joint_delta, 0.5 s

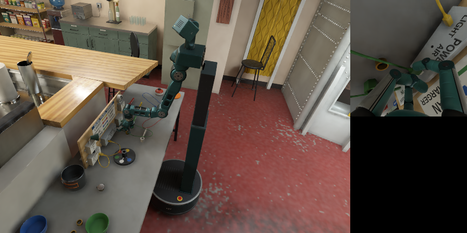R joints -10 10 84 1 -100 9, 501 62 60, 55 1 -83, 83 1 55, 27, tips 0 29 107, 16 9 137, -15 9 137. Torso joints 754. Base. Camera -126 1289 1269, 12 -78 -61, -97 -21 8

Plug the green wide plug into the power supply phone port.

R513622280515471487484t500499500i478488481m521488482
